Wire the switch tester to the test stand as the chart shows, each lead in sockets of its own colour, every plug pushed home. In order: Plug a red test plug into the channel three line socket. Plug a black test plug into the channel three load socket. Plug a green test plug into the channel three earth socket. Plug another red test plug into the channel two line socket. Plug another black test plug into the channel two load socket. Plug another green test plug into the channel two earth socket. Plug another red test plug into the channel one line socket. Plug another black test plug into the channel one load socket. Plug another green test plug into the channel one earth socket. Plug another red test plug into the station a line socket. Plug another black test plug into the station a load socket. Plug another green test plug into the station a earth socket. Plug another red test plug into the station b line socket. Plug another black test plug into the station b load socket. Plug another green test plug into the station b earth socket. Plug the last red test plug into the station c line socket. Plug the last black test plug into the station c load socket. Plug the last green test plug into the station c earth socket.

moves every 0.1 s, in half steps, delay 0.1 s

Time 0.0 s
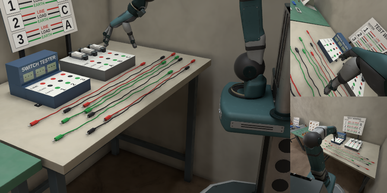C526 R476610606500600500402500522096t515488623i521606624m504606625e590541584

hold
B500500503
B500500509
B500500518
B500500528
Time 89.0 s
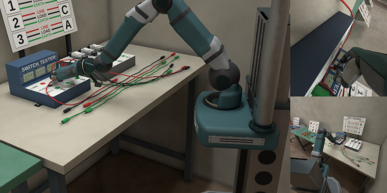C526 R408645615445531577419500442001t515534606i519554608m507545563e518561575

R500500502
R500490502
R500480500
R500484500500500502500t503509494i503486491
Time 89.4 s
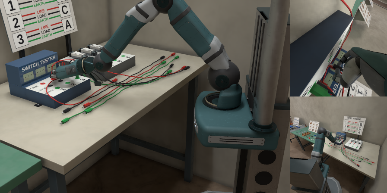C526 R408643615445531578419500442001t518533607i519554608m507545563e519560575

R500494500t501505496i502489493m500500499
Rt501503497i502490494
hold
hold
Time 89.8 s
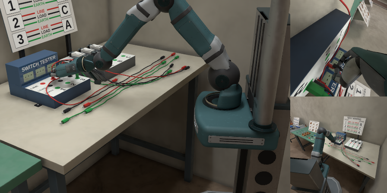C526 R408642615445530578418499442002t519533607i520554608m507545562e519560575

hold
hold
R493500504
R487502505
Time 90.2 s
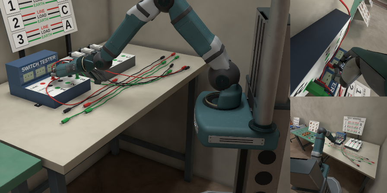C526 R407642616445530578418499442002t519533607i519554608m507545562e519560575

R491504504
hold
R500506500
R502510500
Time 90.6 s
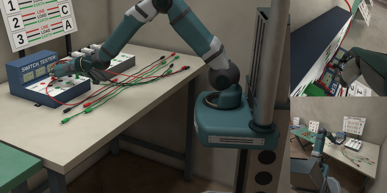C526 R406643616445530578418499442002t519533607i519554608m507545562e518561576

R500510500
R502508500t499504497m500500501
R504506497
R507508495t499505496i502489493
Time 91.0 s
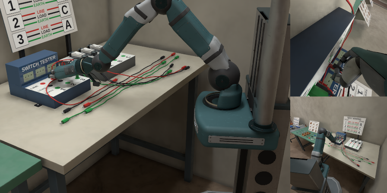C526 R407644616445530578418499442002t519533607i519554608m507545562e517562576

R507510495t499507495i502487492
R507512496t500508494i503485490
Rt501510494i504484489
Rt501511493i504482487
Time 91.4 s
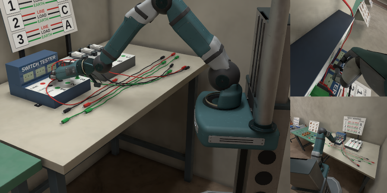C526 R408645615444530578419499442001t518534606i519554609m507545563e517561576

Rt501513492i504481486
hold
R502510500
R500508500
